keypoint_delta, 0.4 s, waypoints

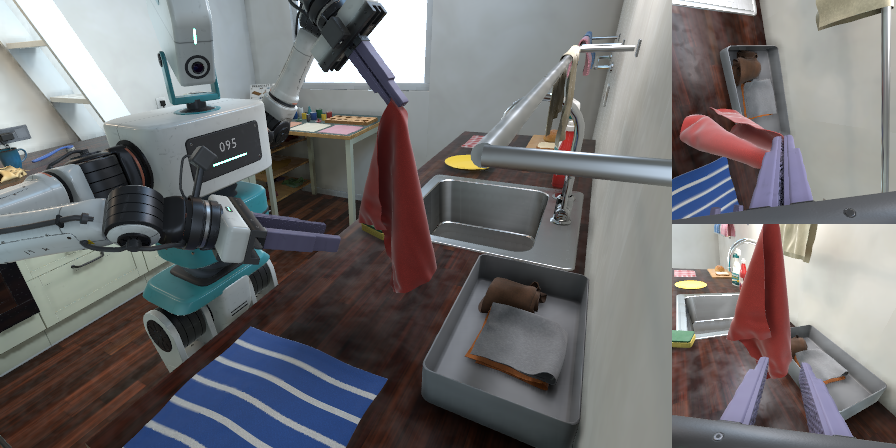R -36 279 529, 83 37 42, 45 0 -89, 40. L 93 106 659, 53 74 -40, 64 -67 -39, 2. Base. Camera 1444, -3 44 90, 100 6 0

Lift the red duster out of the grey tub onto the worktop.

R496504501497498504500498505 L506501508483505489491499488 B500500500
